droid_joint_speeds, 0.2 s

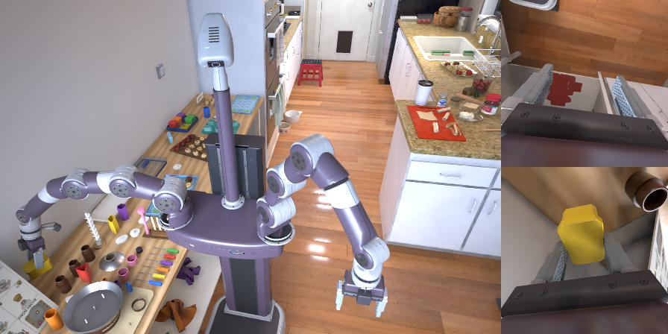R joints 78 65 14 46 18 45 -63, 231 -754 119, 25 -13 -96, 44 90 -1, 58. L joints 49 18 6 112 0 44 -49, 297 455 294, 0 0 -100, 0 100 0, 94. Torso joints 781. Base. Camera 870 326 1154, -79 -21 -58, -23 97 -5

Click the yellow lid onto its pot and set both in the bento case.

[0.12, -0.86, 0.24, 0.73, -0.24, -0.38, 1.20, 0.49, -0.02, -0.02, 0.00, 0.02, -0.01, -0.01, 0.03, 0.00, 0.001, 0.000, 0.000, 0.00]
